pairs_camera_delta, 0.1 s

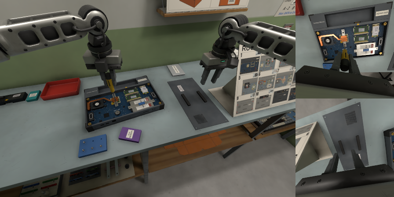R 262 -77 529, 0 69 73, -98 15 -14, 40. L -145 -63 475, -1 68 73, 100 0 1, 21. Base. Camera 1308, 0 -69 -72

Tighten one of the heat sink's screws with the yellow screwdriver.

R: position x=+0 y=+0 z=+0 | L: position x=-1 y=+1 z=+2 rotation rx=+0.0 ry=+20.6 rz=+21.7 grip=-21 | base forward=+0 left=+0 turn_left=+0.0
